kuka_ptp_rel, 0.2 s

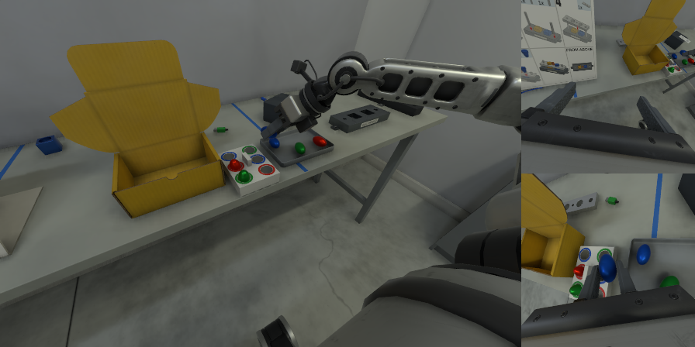R joints 113 78 -109 116 -83 48 21, 479 -263 92, 54 42 -73, 36 -90 -25, 29. L joints -26 62 85 138 -68 91 7, 284 335 218, 72 -38 -58, -45 -89 2, 110. Torso joints 256. Base. Head -28 42. Camera 114 -39 336, 66 -35 -67, -47 -88 0

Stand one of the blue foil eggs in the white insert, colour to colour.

R: PTP_REL {A1 -2.94, A2 -5.03, A3 1.87, A4 -6.21, A5 12.48, A6 0.10, A7 -7.56}
R: GRIP(27.3)
